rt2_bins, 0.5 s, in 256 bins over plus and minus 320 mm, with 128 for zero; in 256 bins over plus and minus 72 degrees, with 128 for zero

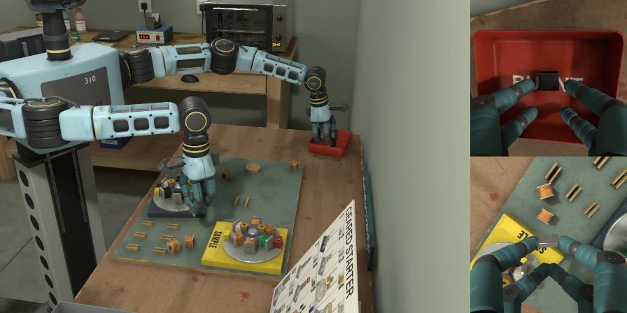R 553 21 121, 0 0 -100, -94 33 0, 18, tips 19 -17 130, 19 17 130, -19 5 130, -19 -4 131. L 488 683 29, 16 17 -97, 34 -94 -10, 32, tips 19 25 131, 19 -24 131, -19 -21 131, -19 21 131. Base. Camera 1252 -618 733, -60 66 -46, 74 67 -1

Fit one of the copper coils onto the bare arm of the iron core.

0 128 128 128 128 128 128 248 128 128 128 128 128 128 128 128 128 128 128 128 124 117 150 127 129 113 182 128 128 128 128 127 128 128 127 128 128 129 128 128 128 128
